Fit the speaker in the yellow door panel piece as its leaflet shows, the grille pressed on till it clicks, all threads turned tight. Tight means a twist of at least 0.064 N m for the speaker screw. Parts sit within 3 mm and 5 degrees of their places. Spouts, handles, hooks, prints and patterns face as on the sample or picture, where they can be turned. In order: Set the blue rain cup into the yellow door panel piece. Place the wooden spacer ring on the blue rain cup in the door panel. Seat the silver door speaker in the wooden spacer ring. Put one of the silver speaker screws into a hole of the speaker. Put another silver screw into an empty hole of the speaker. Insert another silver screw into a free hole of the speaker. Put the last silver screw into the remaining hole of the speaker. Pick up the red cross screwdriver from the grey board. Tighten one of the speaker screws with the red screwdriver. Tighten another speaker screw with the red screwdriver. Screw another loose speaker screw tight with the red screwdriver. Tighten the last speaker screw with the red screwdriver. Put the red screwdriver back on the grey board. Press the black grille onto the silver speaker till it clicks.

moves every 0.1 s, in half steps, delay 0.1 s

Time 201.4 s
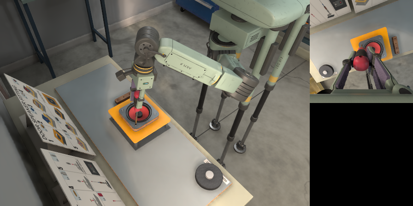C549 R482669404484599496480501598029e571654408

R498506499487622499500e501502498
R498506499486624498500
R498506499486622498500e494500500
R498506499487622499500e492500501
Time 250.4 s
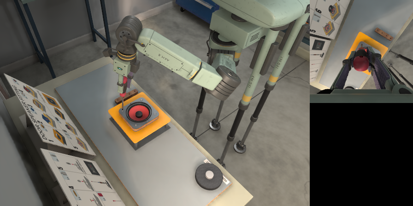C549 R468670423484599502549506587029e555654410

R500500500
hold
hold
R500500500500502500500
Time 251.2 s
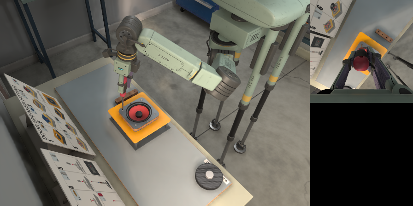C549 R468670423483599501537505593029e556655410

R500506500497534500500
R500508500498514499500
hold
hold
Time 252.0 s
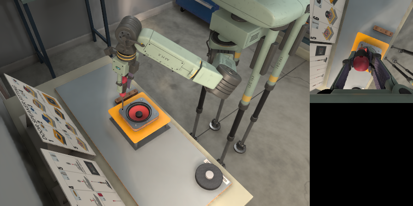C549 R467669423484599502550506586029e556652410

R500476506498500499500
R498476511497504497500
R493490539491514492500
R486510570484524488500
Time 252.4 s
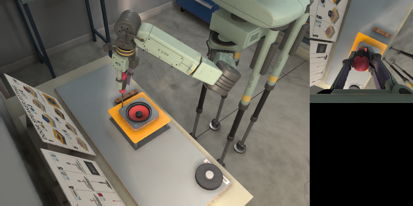C549 R467665424485599502548506587029e555649412

R482526591479530484500
R481532598476530485500
R480534602475532486500
R480534602474532488500
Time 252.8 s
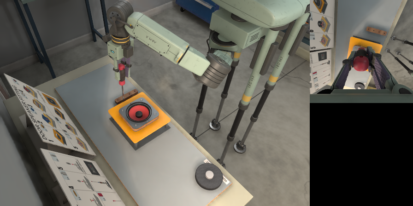C549 R464669440494599490565512575029e546645417

R480534602474532488500
R481534600474530490500
R481532600473530492500
R480532599473530495500
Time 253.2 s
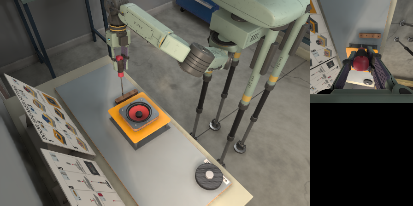C549 R460676462498596471581519556029e532641427

R482530588476526497500
R485528572482520500500
R489532546487512499500
R496536523494506500500
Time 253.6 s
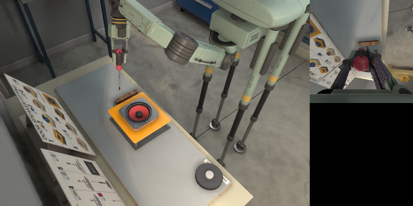C549 R457683480493589455590525535029e520639440

R499538507
R500538503500502500500
R500534500
R500528500
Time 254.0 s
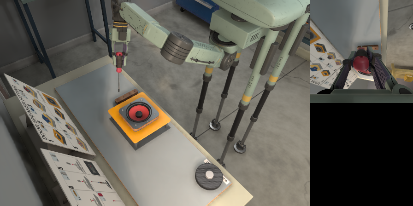C549 R456691483491588453591526532029e517641441

R500514500
hold
hold
hold
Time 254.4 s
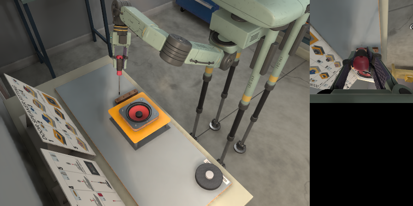C549 R456695483491588452591526532029e516642440

R500500500500500500508
R497500500501498498500
R491506508504500498500
R483514517507502495500
R474524527511502494500
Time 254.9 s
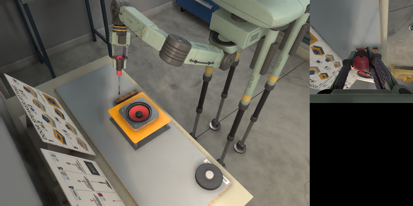C549 R455695484493588453591525533029e516643441

R467532532512502492500
R467540532515502492500
R469542529515502492500
R472546526515502492500
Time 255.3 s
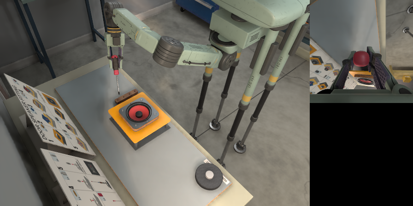C549 R449701490497592460593517533029e509648445

R475550523515500492500
R481548518512500492500
R485546514512502492500
R491540511511502494500
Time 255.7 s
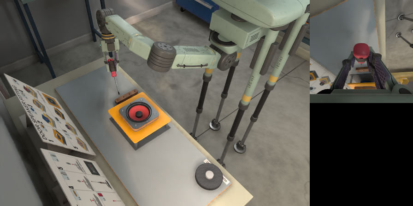C549 R444711495503595470594507534029e503656447

R492534506510500495500
R495528503508500497500
R496522502507500498500
R499514502
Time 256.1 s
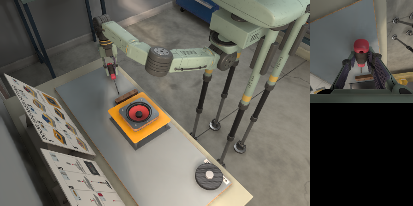C549 R443718497508597476594501533029e501662447

hold
R500500500500500500500
hold
R500500500500500500517
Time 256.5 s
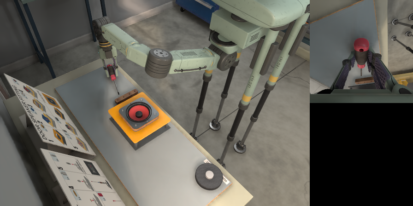C549 R442720497508597477594500533029e501663446

hold
hold
hold
hold
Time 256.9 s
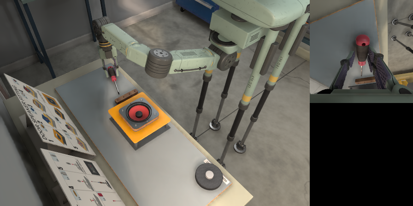C549 R442720497508597477594500533040e501663446

hold
hold
hold
R500486500
R500468500
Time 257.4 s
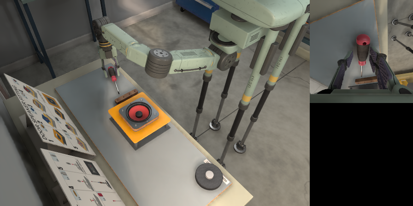C549 R442720497508597477594500533046e501663446

R500448500
R500436500
R503424497
R508418488500496500504
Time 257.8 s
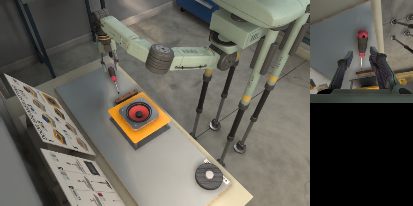C549 R442709497508597478594500533046e502658447

R531438461503488500500
R552464431504480501500
R565486413504474501500
R570492410504472501500
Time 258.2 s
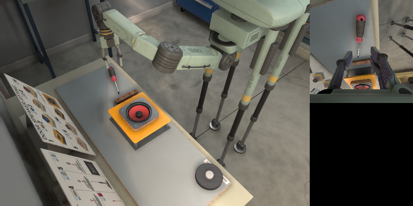C549 R450697487509598480591500542050e509652442

R575496408503472500500
R575496408503474500500
R573498407504472501500
R570498410503472503500
